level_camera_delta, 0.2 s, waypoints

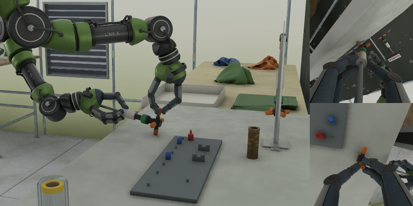R 19 294 1213, -24 97 9, -97 -24 -4, 3, tips 0 -11 144, 12 10 146, -12 9 146. L -102 318 1267, 87 18 -45, 45 -67 59, 10, tips 0 17 145, 12 -14 146, -12 -6 145. Base. Camera 380, 0 22 97, 100 -1 0

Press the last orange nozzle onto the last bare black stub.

R499503500500500500497t500504499i500497498m500495498 L500500500500500500491t500466480i500535479m500515492 B500500500
